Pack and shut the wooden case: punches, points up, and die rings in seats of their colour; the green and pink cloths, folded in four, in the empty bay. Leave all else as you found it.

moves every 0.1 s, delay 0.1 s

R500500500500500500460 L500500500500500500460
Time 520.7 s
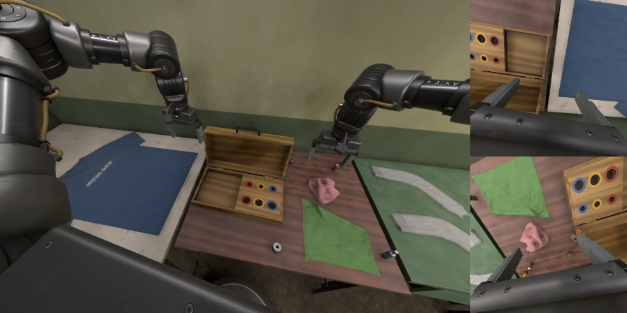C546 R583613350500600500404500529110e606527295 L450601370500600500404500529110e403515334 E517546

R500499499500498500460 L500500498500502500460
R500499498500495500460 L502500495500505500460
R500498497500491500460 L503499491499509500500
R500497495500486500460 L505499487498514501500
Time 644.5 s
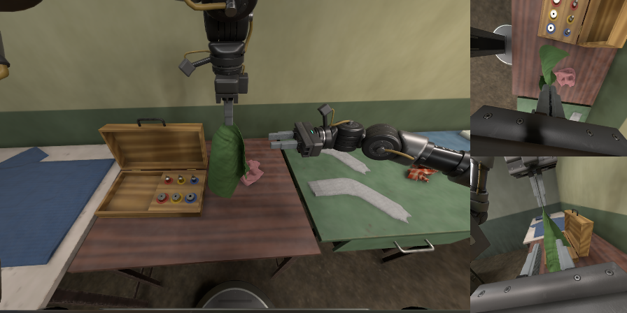C545 R523576342400509500500500600030e638563293 L493561343500600500500500600002e444487301 E500545

hold
hold
hold
hold
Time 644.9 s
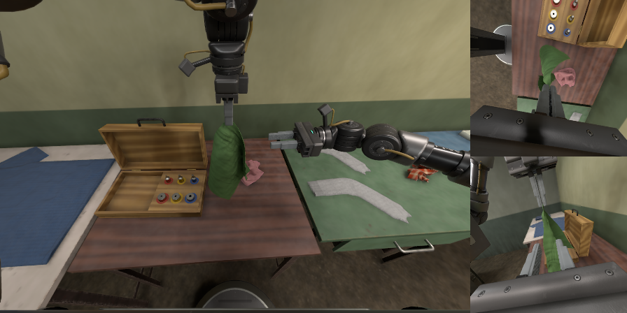C545 R523576342400509500500500600030e638563293 L493561343500600500500500600002e444487301 E500545

hold
hold
hold
hold
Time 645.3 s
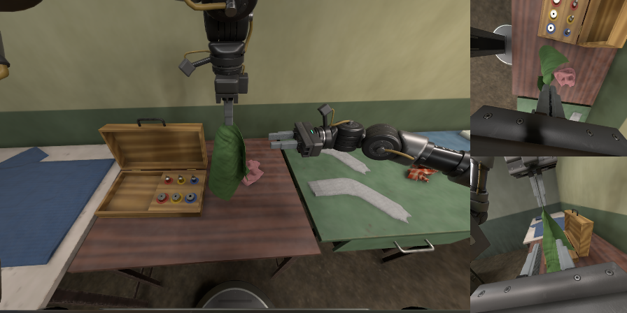C545 R523576342400509500500500600030e638563293 L493561343500600500500500600002e444487301 E500545

hold
hold
hold
hold
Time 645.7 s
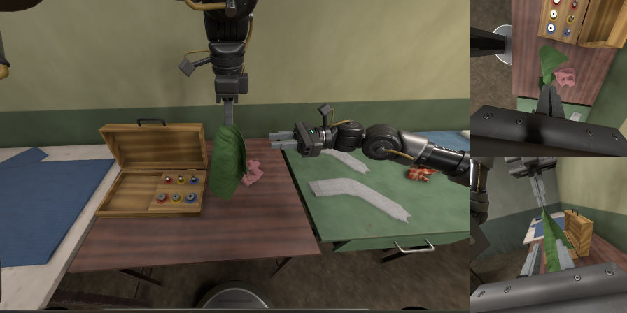C545 R523576342400509500500500600030e638563293 L493561343500600500500500600002e444487301 E500545

hold
hold
hold
hold
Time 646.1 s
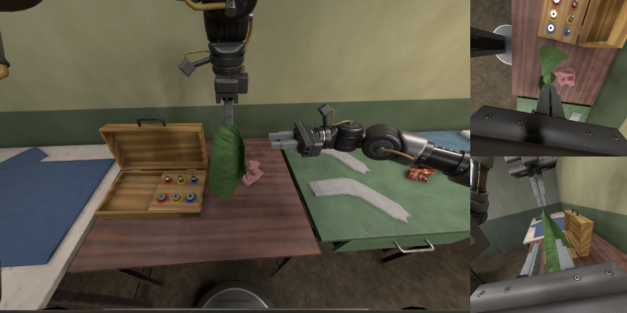C545 R523576342400509500500500600030e638563293 L493561343500600500500500600002e444487301 E500545

hold
hold
hold
hold
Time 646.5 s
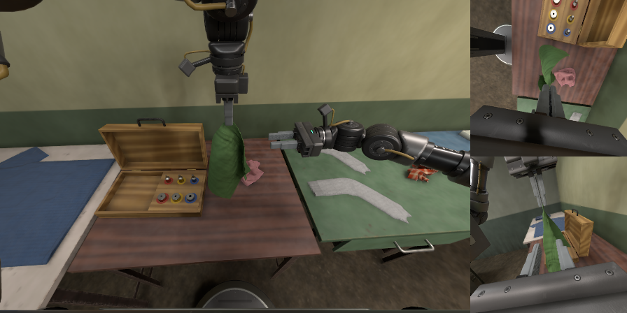C545 R523576342400509500500500600030e638563293 L493561343500600500500500600002e444487301 E500545

hold
hold
R499509501500499500506
R499519503
R498534505500498500500
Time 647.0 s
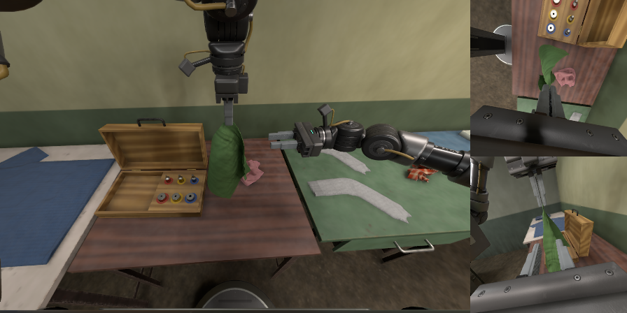C545 R523578343400509499499500600030e637565294 L493561343500600500500500600002e444487301 E500545

R498545507500497500500
R497554508500496500500
R497556509500497500500
R497554509500497500500
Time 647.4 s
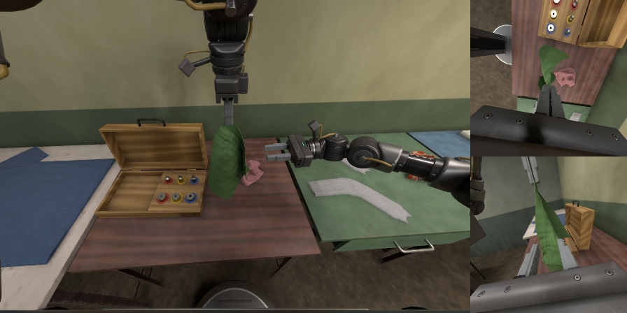C545 R522596346400508495495500600036e632573298 L493561343500600500500500600002e444487301 E500545

R497550507500497500500
R498538505
R498527503500499499500
R499513502
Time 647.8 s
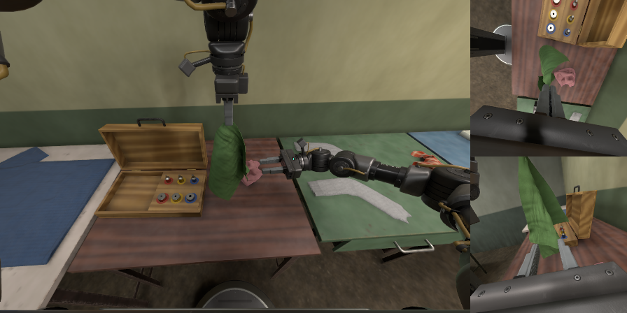C545 R522614348401508492492500600036e626581301 L493561343500600500500500600002e444487300 E500545

hold
R500500500500500500500
hold
hold
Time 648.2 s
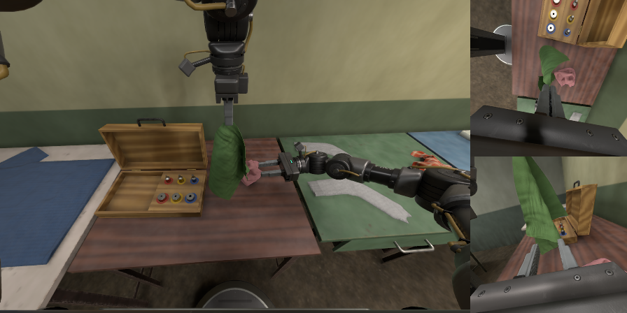C545 R521617349401509491491500600036e625582302 L493561343500600500500500600002e444487301 E500545

hold
hold
hold
hold
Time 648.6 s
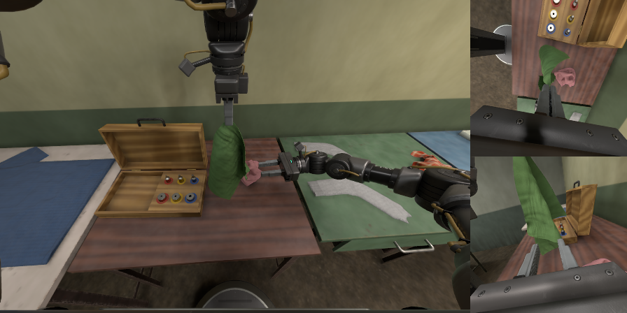C545 R521617349401509491491500600036e625582302 L493561343500600500500500600002e444487301 E500545

hold
hold
hold
hold
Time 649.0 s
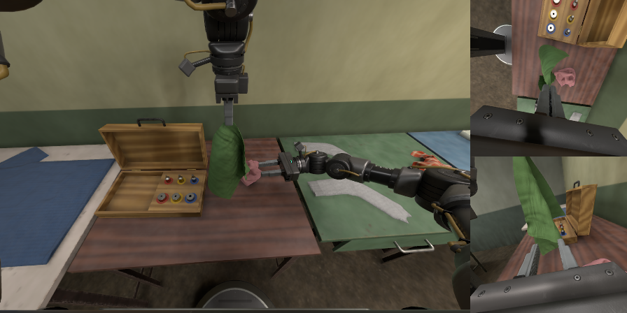C545 R521617349401509491491500600036e625581302 L493561343500600500500500600002e444487301 E500545

hold
hold
R500500500500497500503 L500500500500508500500
R501501501500495500500 L500500500500516500500
R501503502500491500500 L500500500500522500500
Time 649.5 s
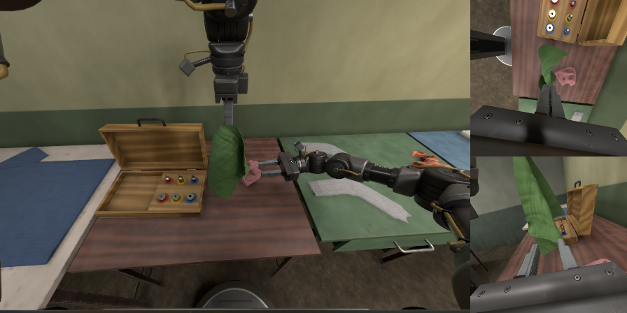C545 R521617349401509488488499599039e624581303 L493561343500600500510500599002e444487300 E500545

R500505501500487500500 L500499500500524500500
R500505502500484500500 L500499500500523500500
R501506502500483500500 L499500500500520500500
R502505503500483500500 L499500500500513500500
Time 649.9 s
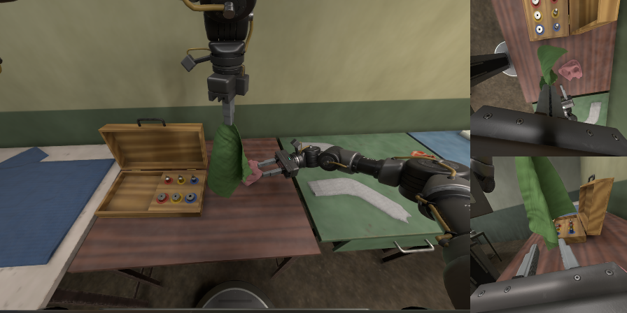C545 R522619350405508468468499595039e615579311 L493561343500600500540500592002e444485299 E500545

R502505502500483499500 L499500500
R502505502500484499500
R502504502500485500500
R502504501500489500500
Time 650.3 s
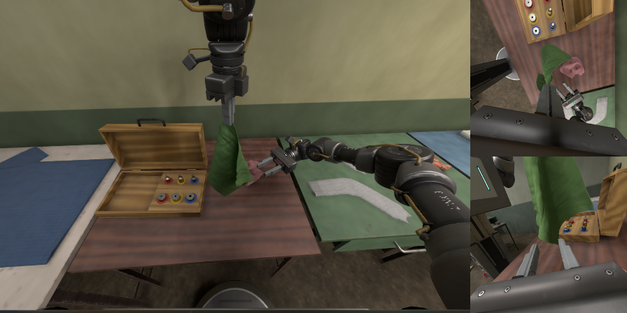C545 R523621351415509448448500585039e601577319 L493561343500600500544500590002e444485298 E500545

R501502501500493500500
R501501500500496500500
hold
hold
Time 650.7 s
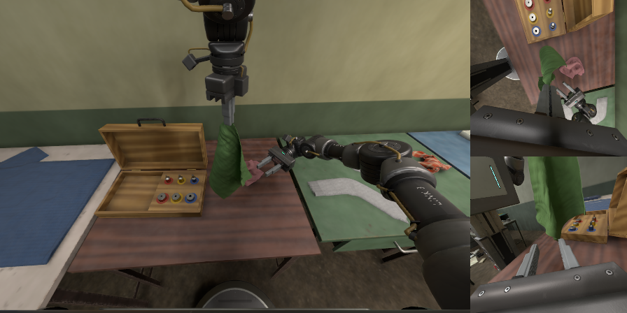C545 R524621351419509442442500582039e596577321 L493561343500600500544500590002e444485299 E500545

hold
hold
hold
hold
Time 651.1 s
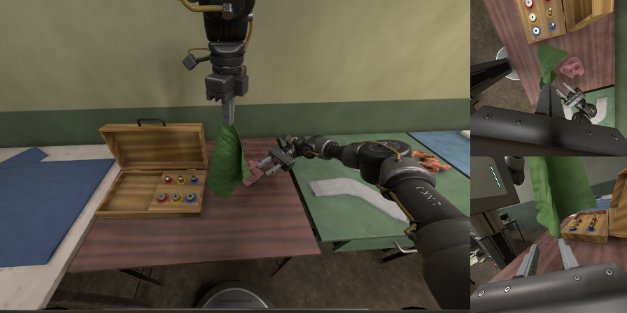C545 R524621351419509442442500582039e596577321 L493561343500600500544500590002e444485298 E500545

hold
hold
hold
hold
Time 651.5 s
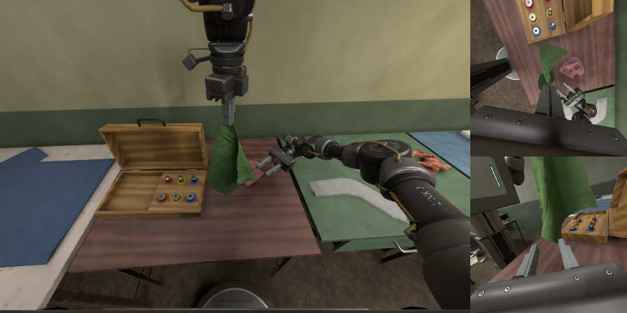C545 R524621351419509443442500582039e596577321 L493561343500600500544500590002e444485299 E500545

hold
hold
hold
hold
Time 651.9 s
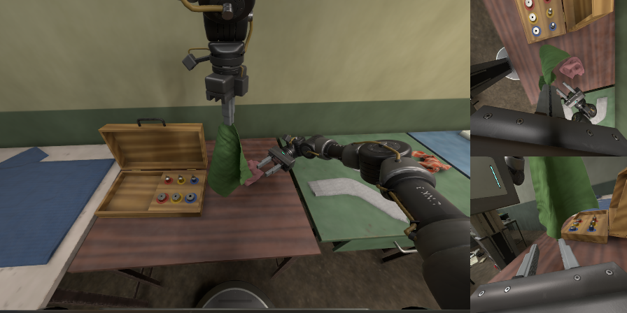C545 R524621351419509443442500582039e596577321 L493561343500600500544500590002e444485299 E500545

hold
hold
hold
hold
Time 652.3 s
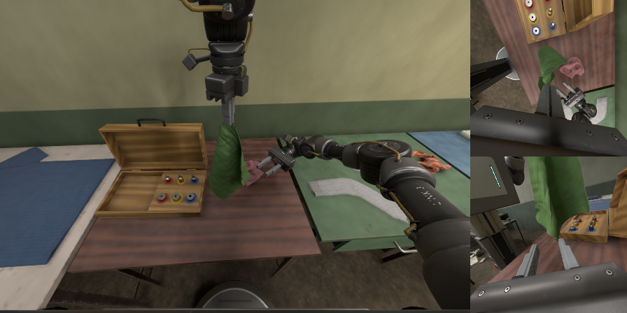C545 R524621351419509443442500582039e596577321 L493561343500600500544500590002e444485298 E500545

hold
hold
hold
hold
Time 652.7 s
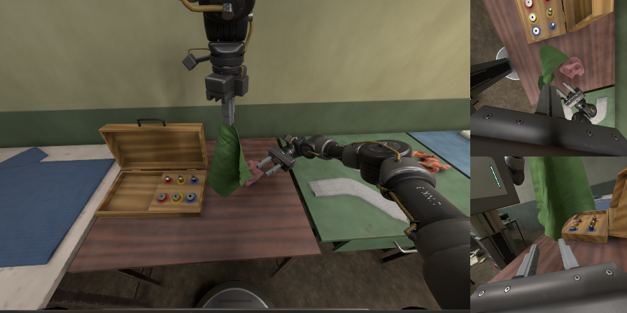C545 R524621351419509443442500582039e596577321 L493561343500600500544500590002e444485298 E500545

hold
hold
hold
hold
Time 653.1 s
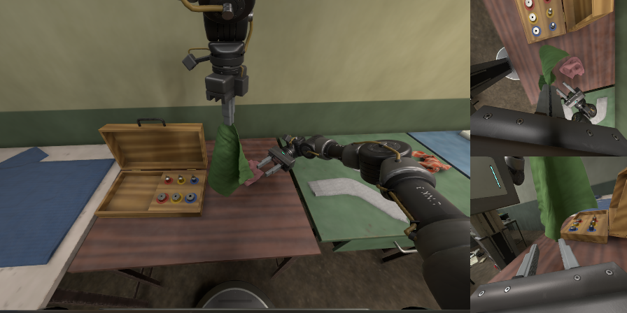C545 R524621351419509443442500582039e596577321 L493561343500600500544500590002e444485298 E500545

hold
hold
hold
hold
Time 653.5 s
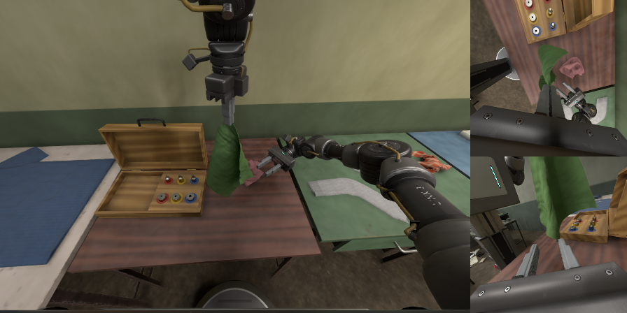C545 R524621351419509443442500582039e596577321 L493561343500600500544500590002e444485298 E500545

hold
hold
hold
hold
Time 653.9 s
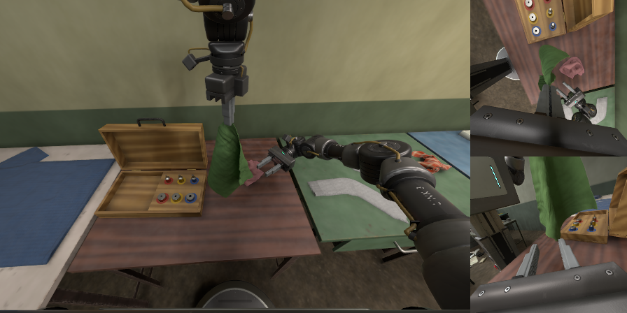C545 R524621351419509443442500582039e596577321 L493561343500600500544500590002e444485298 E500545

hold
hold
hold
hold
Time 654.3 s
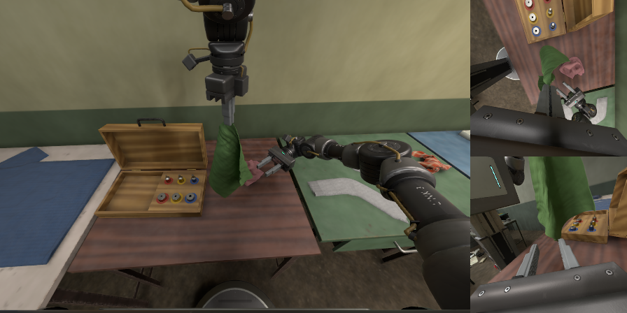C545 R524621351419509443442500582039e596577321 L493561343500600500544500590002e444485298 E500545

hold
hold
hold
hold
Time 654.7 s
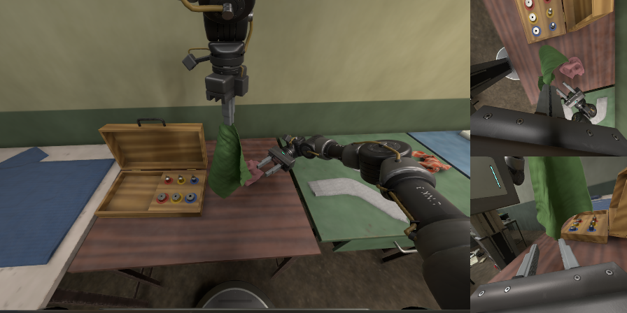C545 R524621351419509443442500582039e596577321 L493561343500600500544500590002e444485298 E500545

hold
hold
hold
hold
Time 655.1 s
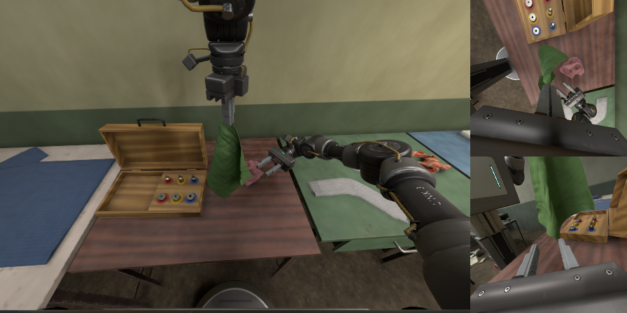C545 R524621351419509443442500582039e596577321 L493561343500600500544500590002e444485298 E500545

hold
hold
hold
hold
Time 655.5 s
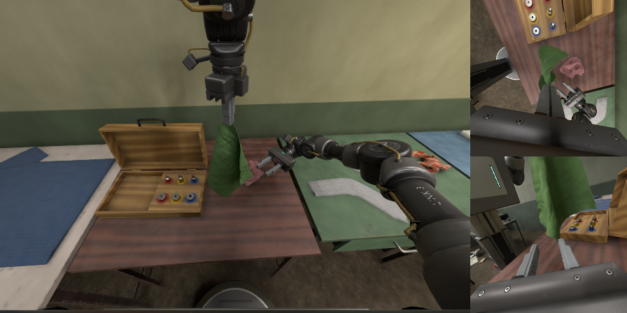C545 R524621351419509443442500582039e596577321 L493561343500600500544500590002e444485298 E500545

hold
hold
hold
hold
R498499499500503500493 L500500500500490500500
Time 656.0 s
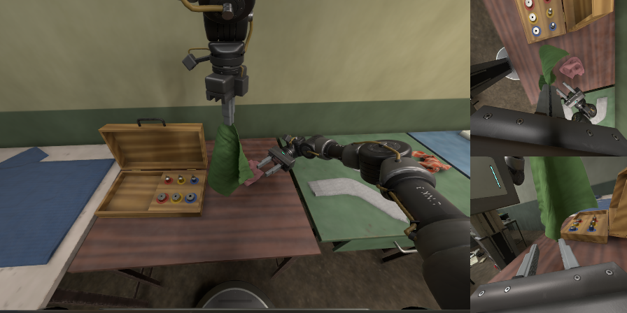C545 R524621351419509443442500582039e596577321 L493561343500600500544500590002e444485298 E500545

R497498499500507500500 L500500500500480500500
R496497498500512500500 L500500499500472500500
R496496498500515500500 L501500499500469500500e499503504
R495496497500517500500 L500500499500466500500
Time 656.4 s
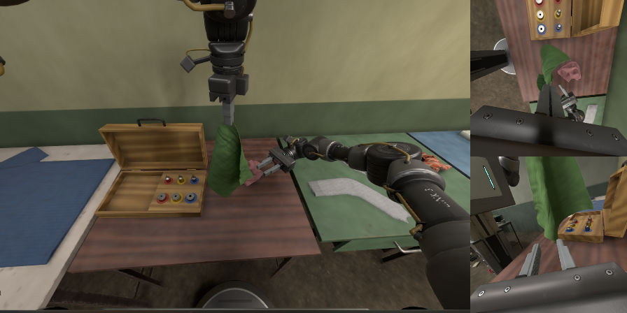C545 R522621350413509452452500588032e605578317 L493561343500600500517500599002e444487300 E500545

R494495497500519500500 L500499499500465500500e500500500
R494495497500520500500 L500500500500464500500
R494494498500520500500 L500500500500464500500e501499500
R495495498500519500500 L500500500500464500500e499499500
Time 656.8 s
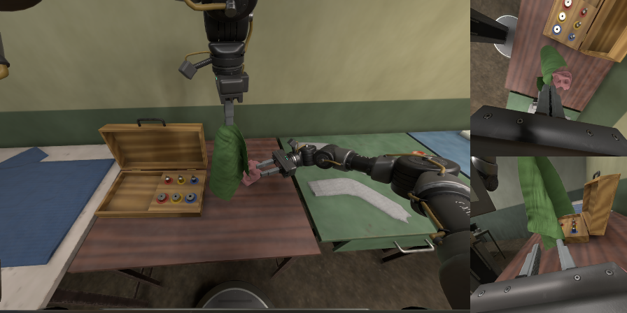C545 R520619349403509476476500597032e619581307 L494561343500600500469500595002e444487301 E500545

R495495498500519500500 L499499500500464500500e500497498
R495495498500519500500 L499500500500465500500e500499499
R496494498500519500500 L500500500500467500500
R496495498500519500500 L500500500500469500500e499503502
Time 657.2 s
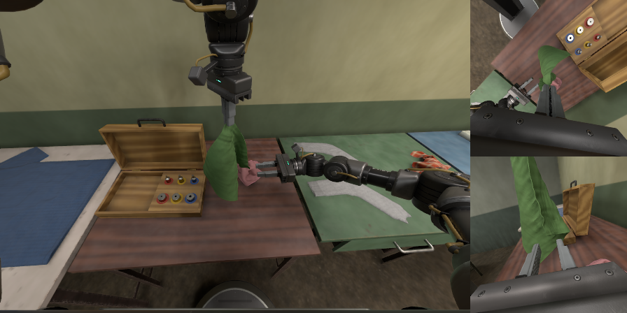C545 R518617349400509502502500600032e627585298 L493561343500600500428500569002e444487301 E500545

R497496498500517501500 L500500500500474500500e500500499
R497497499500513501500 L499500500500483500500
R499497499500509500500
R499498499500505500500
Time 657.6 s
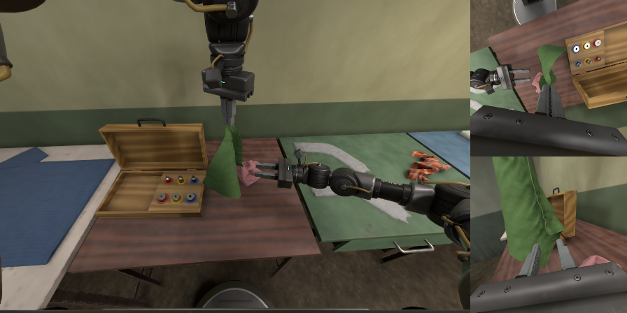C545 R517615348403508523523500597032e631587293 L493561343500600500410500544002e444487301 E500545

L500500500
hold
hold
hold
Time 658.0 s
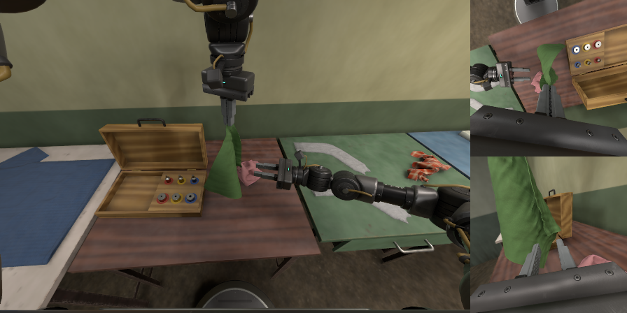C545 R517615348404508526526500597032e631587292 L493561343500600500410500544002e444487301 E500545

hold
hold
hold
hold
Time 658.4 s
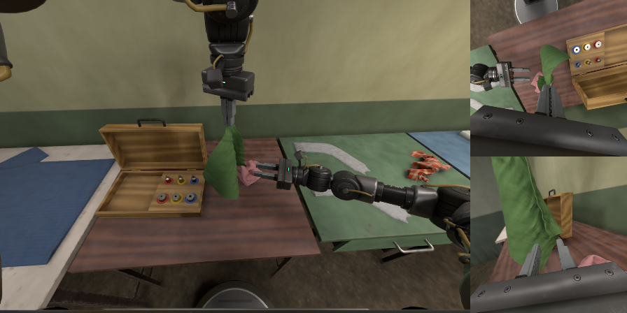C545 R516615348404508526526500597032e631587292 L493561343500600500410500544002e444487301 E500545

R500500500
hold
hold
hold
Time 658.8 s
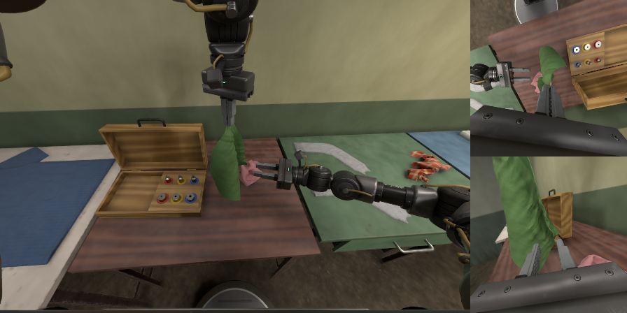C545 R517615348404508526526500597032e631587293 L493561343500600500410500544002e444487301 E500545

R500500500
hold
hold
hold
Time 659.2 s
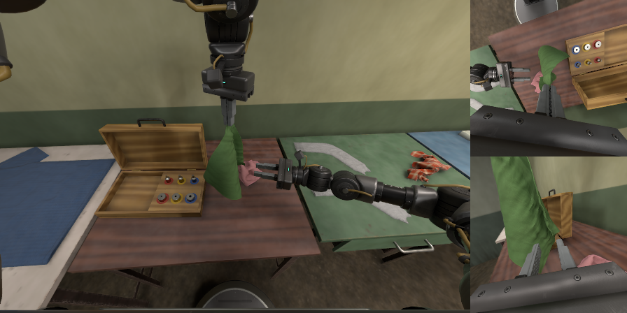C545 R517615348404508526526500597032e631587293 L493561343500600500410500544002e444487301 E500545

hold
hold
hold
hold
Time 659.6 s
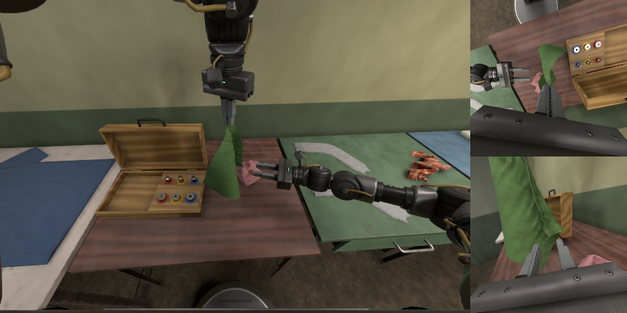C545 R517615348404508526526500597032e631587293 L493561343500600500410500544002e444487301 E500545

hold
hold
hold
hold
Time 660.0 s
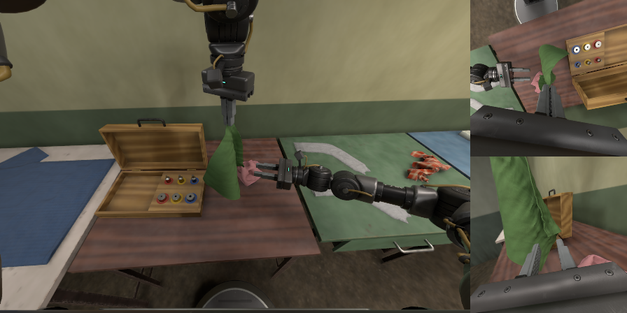C545 R517615348404508526526500597032e631587293 L493561343500600500410500544002e444487301 E500545

hold
hold
hold
hold
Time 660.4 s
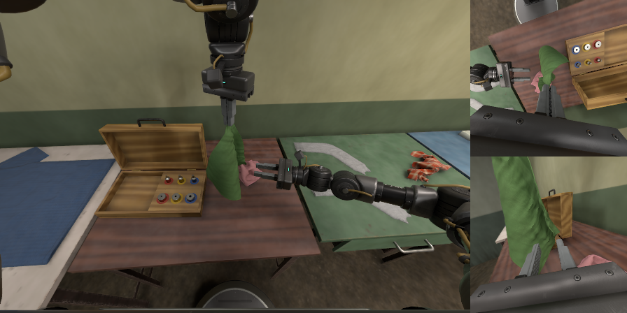C545 R517615348404508526526500597032e631587293 L493561343500600500410500544002e444487301 E500545

hold
hold
hold
hold
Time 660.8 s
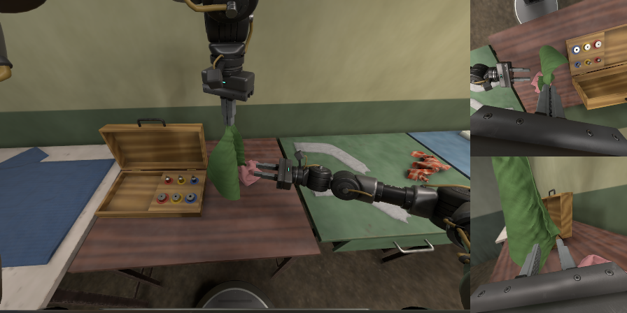C545 R517615348404508526526500597032e631587293 L493561343500600500410500544002e444487301 E500545

hold
hold
hold
hold
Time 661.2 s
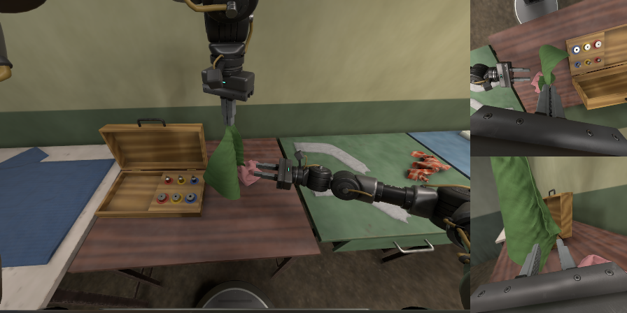C545 R517615348404508526526500597032e631587293 L493561343500600500410500544002e444487301 E500545

hold
hold
hold
hold
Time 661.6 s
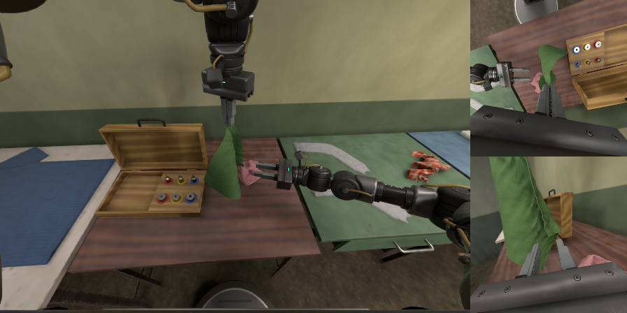C545 R517615348404508526526500597032e631587293 L493561343500600500410500544002e444487301 E500545

hold
hold
hold
hold
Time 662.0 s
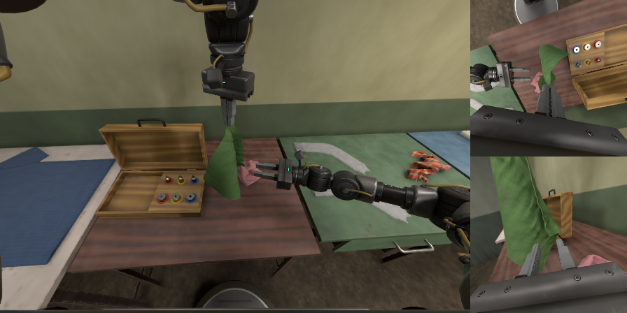C545 R517615348404508526526500597032e631587293 L493561343500600500410500544002e444487301 E500545

hold
hold
hold
hold
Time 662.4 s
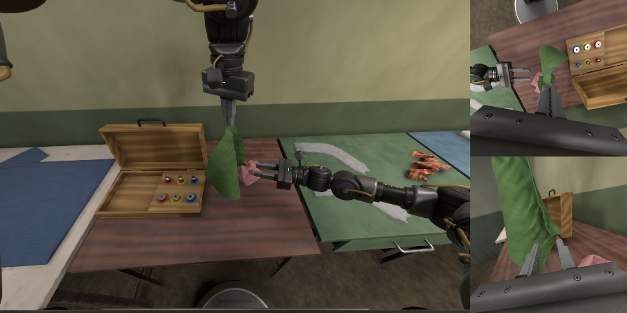C545 R517615348404508526526500597032e631587293 L493561343500600500410500544002e444487301 E500545

hold
hold
hold
R493497502
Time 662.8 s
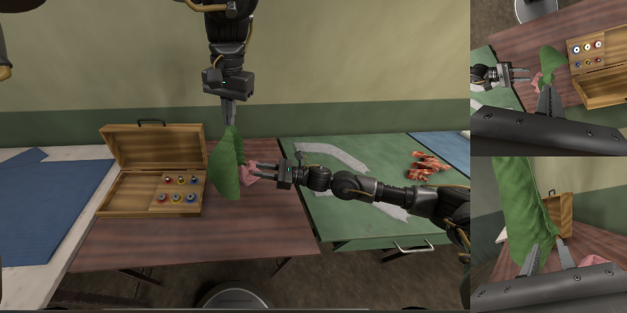C545 R517615348404508526526500597032e631587293 L493561343500600500410500544002e444487301 E500545

R486494505
R480492507
R479494508
R478497507
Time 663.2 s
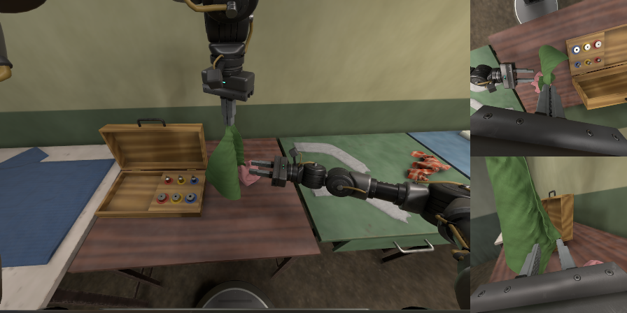C545 R510613350404508526526500597032e627588297 L493561343500600500410500544002e444487301 E500545

R478500506
R480501505
R484501504
R490501502
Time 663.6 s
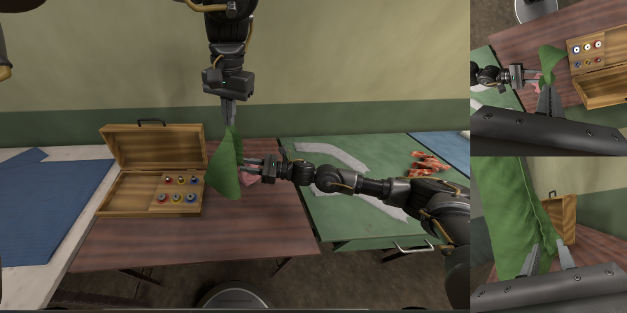C545 R502613353404508526526500597032e621590301 L493561343500600500410500544002e444487301 E500545

hold
hold
R501500500500500500468
hold
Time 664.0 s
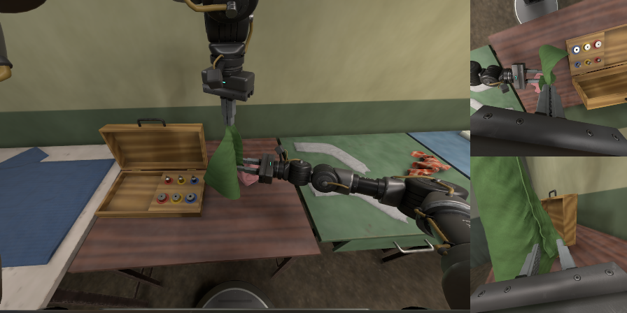C545 R501613353404508526526500597032e620591302 L493561343500600500410500544002e444487301 E500545

R500500500
hold
hold
hold
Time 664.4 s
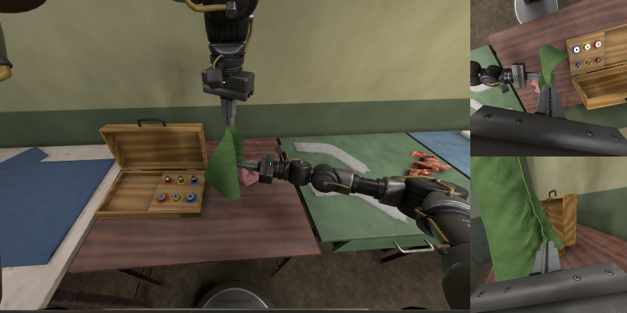C545 R501613353404508526526500597002e620591302 L493561343500600500410500544002e444487301 E500545

hold
hold
hold
hold
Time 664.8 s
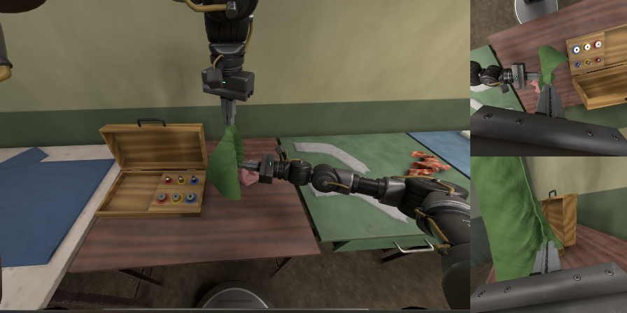C545 R501613353404508526526500597002e620591302 L493561343500600500410500544002e444487301 E500545

hold
hold
hold
hold
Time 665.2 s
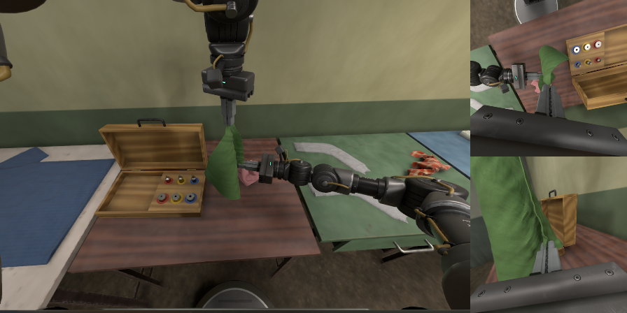C545 R501613353404508526526500597002e620591302 L493561343500600500410500544002e444487301 E500545

hold
hold
hold
hold
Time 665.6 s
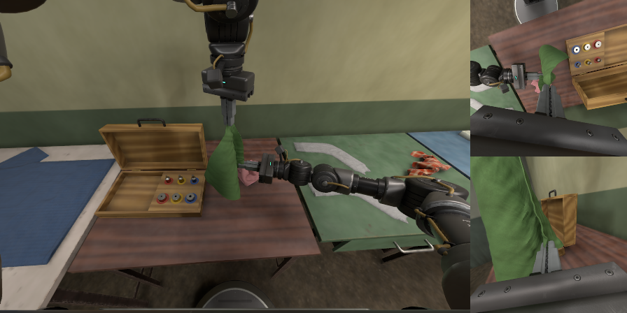C545 R501613353404508526526500597002e620591302 L493561343500600500410500544002e444487301 E500545

hold
hold
hold
hold
R507497499500499496500e506486502 L499503500500503500500
